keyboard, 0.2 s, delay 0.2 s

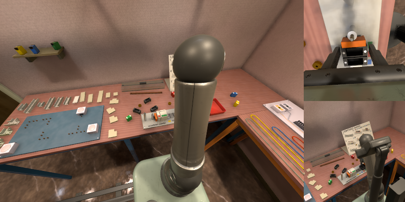R 219 594 419, 0 100 -1, 21 -1 -98, 66. Base. Head -12 49. Camera 631, 0 75 66, 100 0 0

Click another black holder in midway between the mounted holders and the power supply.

> a6 r28 w3 e5
